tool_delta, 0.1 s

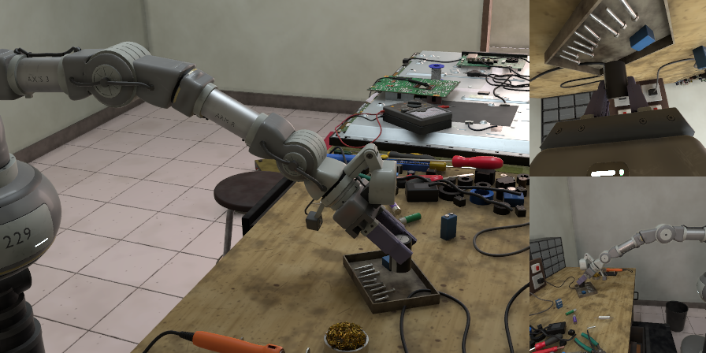R 199 569 1023, 71 65 -25, 33 0 94, 35. Camera 637, -2 39 92, 100 5 0

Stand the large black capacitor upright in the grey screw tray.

R505501504500500500490
